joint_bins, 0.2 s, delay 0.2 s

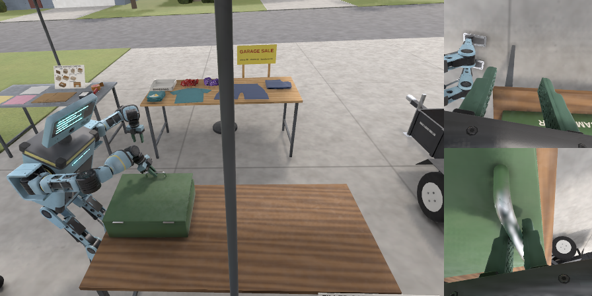R joints 122 3 -95 85 -110 73 78, 566 94 203, 48 15 -86, -17 98 8, 12. L joints 105 81 -57 132 106 -109 -37, 332 363 260, 0 0 -100, 100 -1 0, 51. Torso joints 427. Base. Camera 1291 -1097 1265, -19 81 -56, 98 20 -5

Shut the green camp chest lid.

127 126 126 127 127 129 128 18 128 128 128 128 128 128 128 117 128 128 128 128
